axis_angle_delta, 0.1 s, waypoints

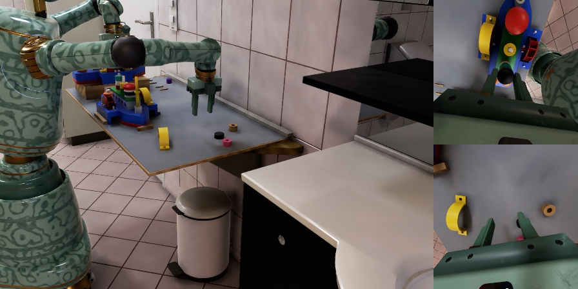R 605 -342 864, -3 13 -99, 99 16 -1, 50. L 395 20 963, 2 -13 -99, -99 -15 0, 34. Base. Camera 100 -1590 1331, 38 83 -40, 91 -40 2

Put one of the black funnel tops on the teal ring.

right position: 2.9 -7.0 -2.2; rotation: -0.97 -0.24 0.06 5.1
left position: -0.1 0.0 0.0; rotation: -0.21 0.98 -0.02 0.3; gripper: 3.1
base: 0.0 0.0 0.0
